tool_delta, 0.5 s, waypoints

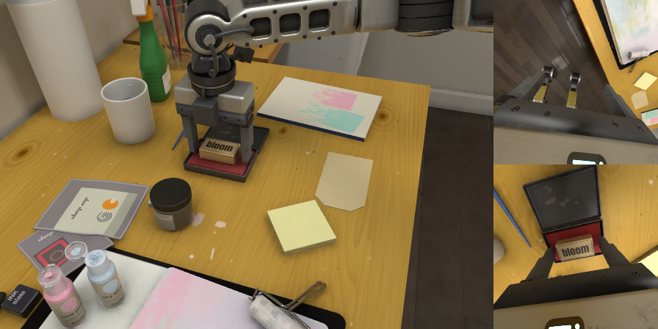R -59 438 535, 0 100 0, 95 0 -32, 83. L 182 236 57, 0 100 0, -43 0 90, 110. Camera 473, -2 66 75, 100 3 0

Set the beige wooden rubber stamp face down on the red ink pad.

R500500425500500500516 L500500500
